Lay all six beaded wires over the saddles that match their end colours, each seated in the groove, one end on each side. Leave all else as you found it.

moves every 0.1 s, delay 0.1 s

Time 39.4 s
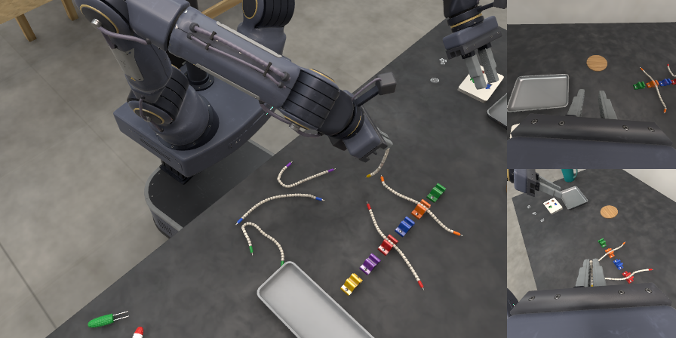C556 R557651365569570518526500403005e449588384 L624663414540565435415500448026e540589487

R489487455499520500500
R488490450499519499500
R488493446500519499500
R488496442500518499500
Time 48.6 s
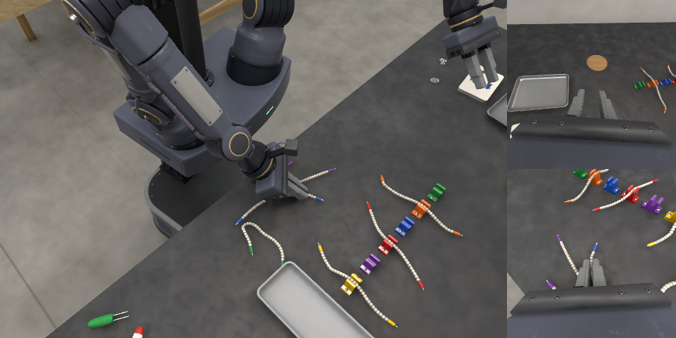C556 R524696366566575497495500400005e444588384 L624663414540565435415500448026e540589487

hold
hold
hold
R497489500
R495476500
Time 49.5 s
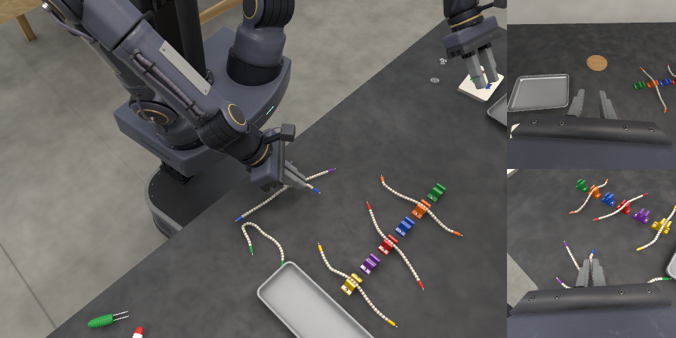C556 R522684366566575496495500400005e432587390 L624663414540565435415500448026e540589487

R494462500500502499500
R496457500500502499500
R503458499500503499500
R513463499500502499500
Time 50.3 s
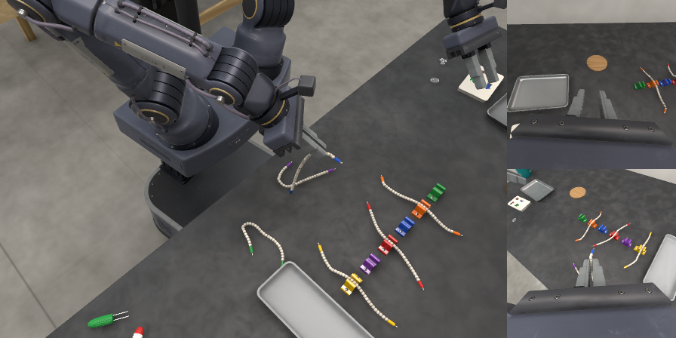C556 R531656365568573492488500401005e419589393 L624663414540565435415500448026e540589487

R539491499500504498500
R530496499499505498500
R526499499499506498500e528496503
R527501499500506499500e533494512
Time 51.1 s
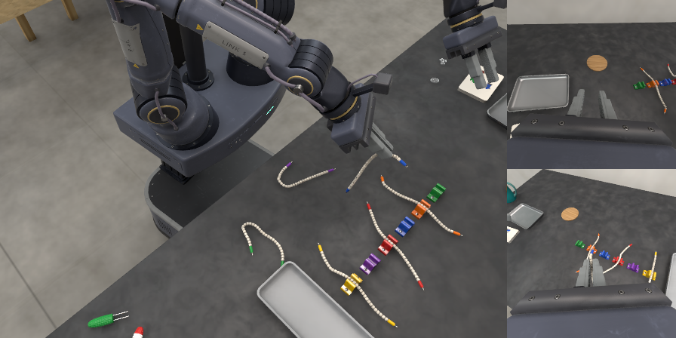C556 R560656363568570480472500404005e450584397 L624663414540565435415500448026e539589487

R521532484500511500500e550508519
R517536482500511500500e550511515
R516538480500511500500e549516512
R516537479500511499500e548519509
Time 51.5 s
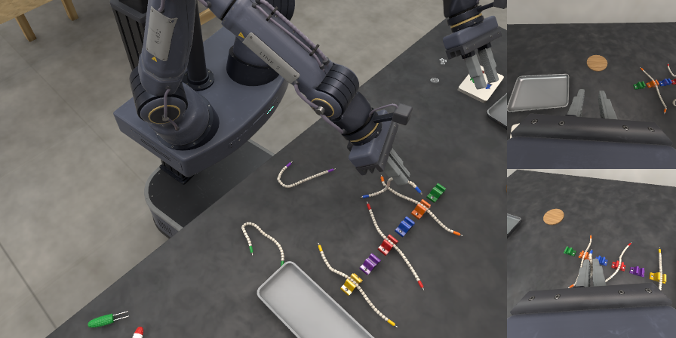C556 R569670356564571470458500409005e470587405 L624663414540565435415500448026e539589487

R516534479500510500500e544521506
R516528479499508499500e540522504
R517524479499508499500e537523503
R518522478499507499500e536525503
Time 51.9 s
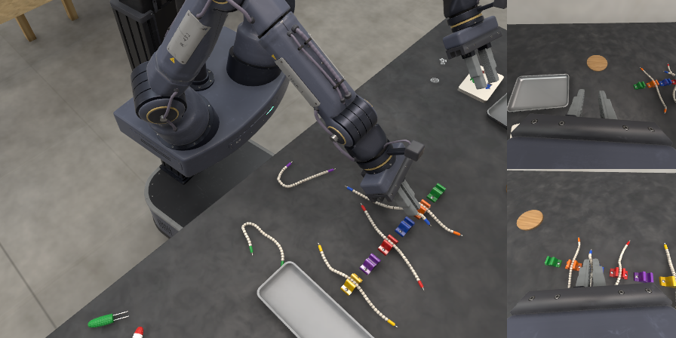C556 R577684347560570461446500416005e489595408 L624663414540565435415500448026e539589487

R518519479500506499500e533526501
R517518480500504499500
R514514483
R510509488499501499515
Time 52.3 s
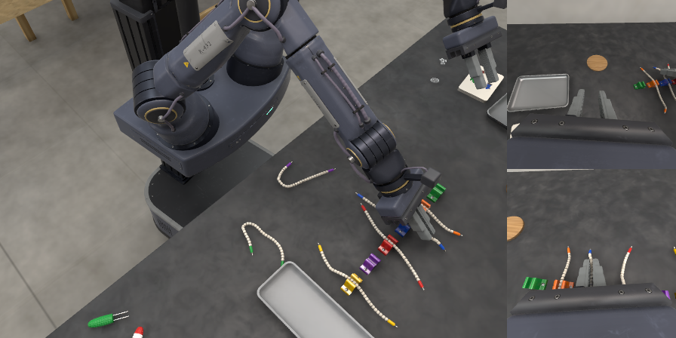C556 R584692338557570457440500420005e502605408 L624663414540565435415500448026e539589487

R505504494
hold
hold
hold
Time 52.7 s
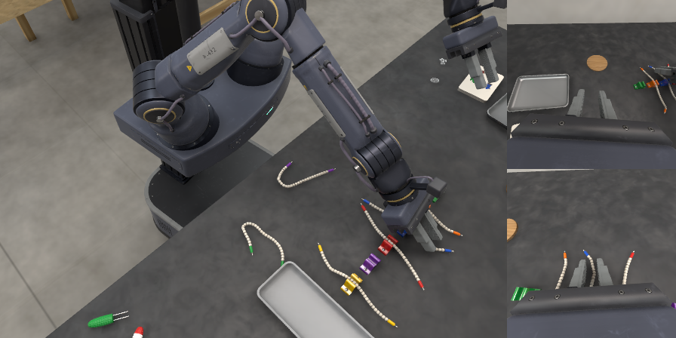C556 R587694336557569456439500421020e505609406 L624663414540565435415500448026e539589487

hold
R497488501500499500500
R495476503500497500500
R488470508500493501500
R481472513501489501503
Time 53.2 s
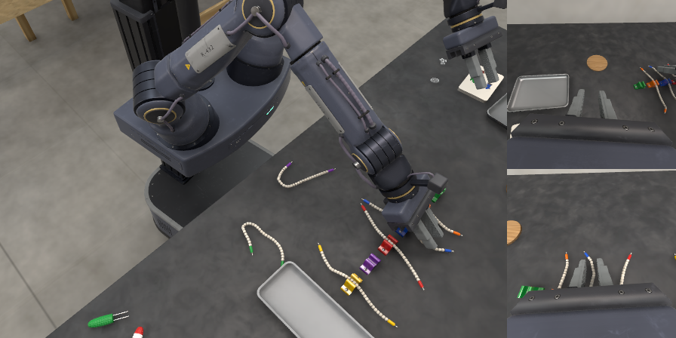C556 R586691336558569456440500420020e503606406 L624663414540565435415500448026e539589487

R473480517501485501500
R468489520500482502500
R466494523500481502500
R466496524501481502505
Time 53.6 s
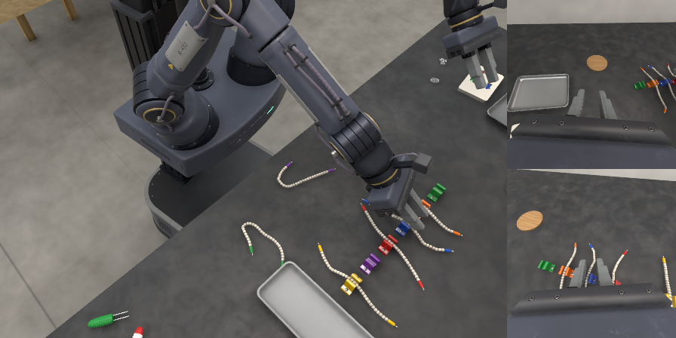C556 R578681342563570467454499411020e486595398 L624663414540565435415500448026e539589487

R465497524501481502500
R464498525500480502500
R463500527500480501500
R461502527501481502500
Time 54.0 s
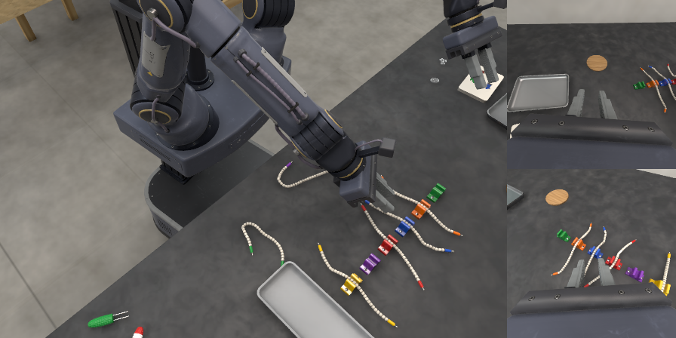C556 R562680353568572487484498401025e466589388 L624663414540565435415500448026e539589487

R463503525501481502500
R465505525501481502500
R464507525501481502500
R464508525500481502500
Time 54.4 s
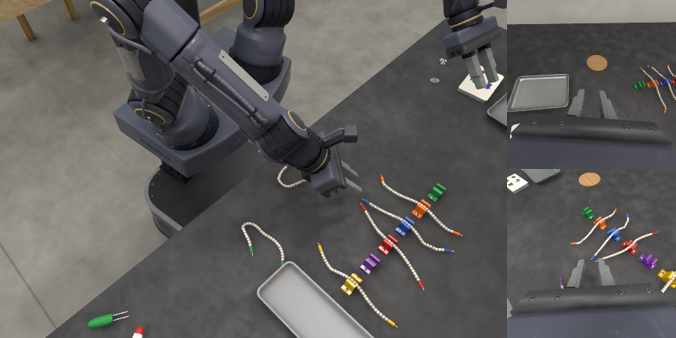C556 R549681362568573504508498400025e452588384 L624663414540565435415500448026e540589487

R464508524500481502500
R466508523501483502500
R473507518501487502500
R481505513500491501500
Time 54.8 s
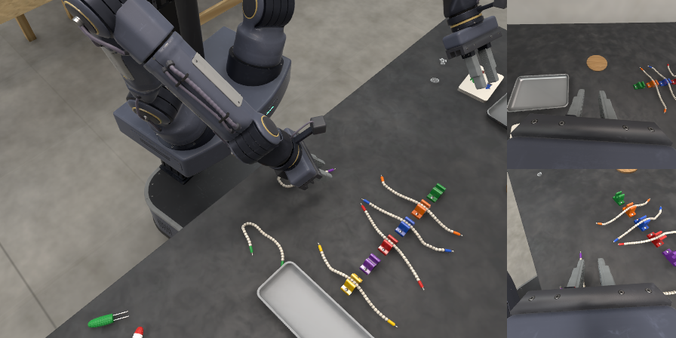C556 R533684374562575523536499407025e443588384 L624663414540565435415500448026e540589487

R490503507500495501500
hold
hold
hold
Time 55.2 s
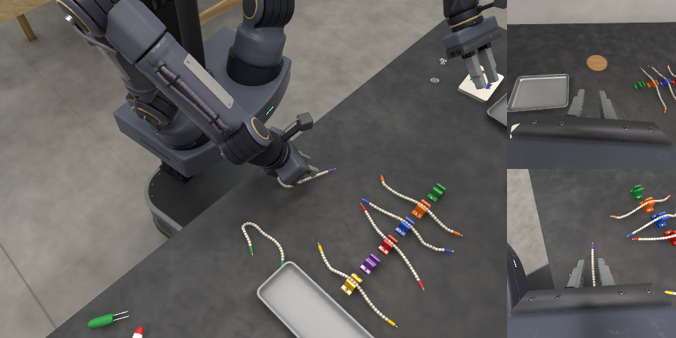C556 R528686377559576529544500410025e442588384 L624663414540565435415500448026e540589487

hold
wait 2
R502507501500500499493
R505514503
R506519504500500500500
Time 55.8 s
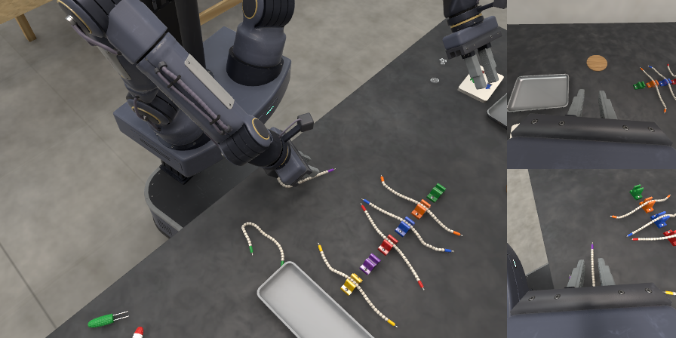C556 R528686377559576529544500410025e443588384 L624663414540565435415500448026e539589487

R505518503
R503515502
R501512501
R499507501
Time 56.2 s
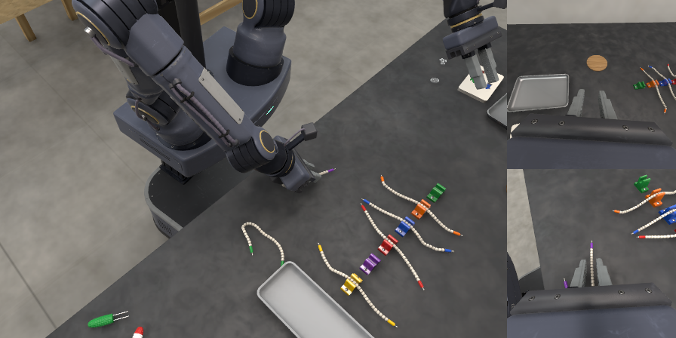C556 R530694378559576529544500410018e449590379 L624663414540565435415500448026e539589487

hold
hold
R499500500500500500482
hold
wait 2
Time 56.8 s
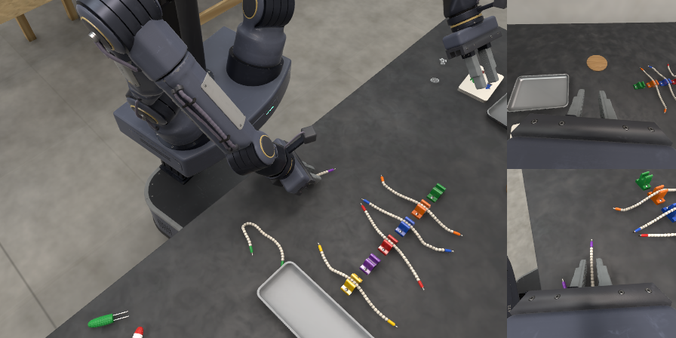C556 R531696378559575529544500410018e450590378 L624663414540565435415500448026e539589487

hold
hold
hold
hold
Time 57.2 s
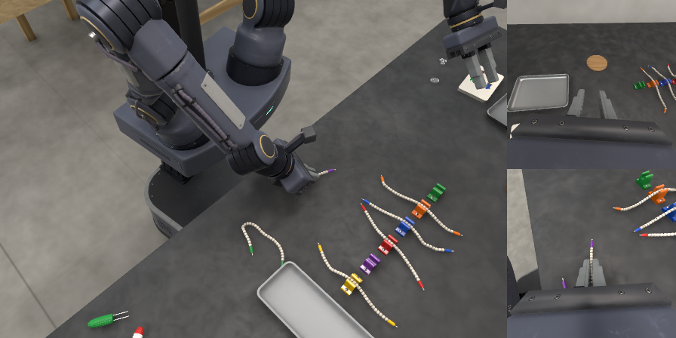C556 R531696378559575529544500410005e450590378 L624663414540565435415500448026e540589487

hold
R500500501e507498505
Re512496511
Re515496514
Re515497514
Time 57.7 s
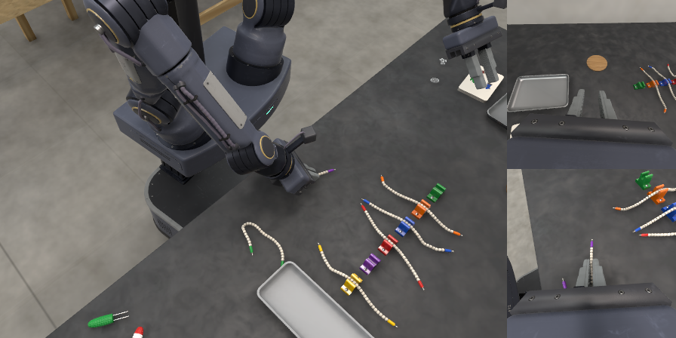C556 R531696378559575529544500410005e453589380 L624663414540565435415500448026e540589487

Re516497514
Re517497515
Re519498517
Re520499519
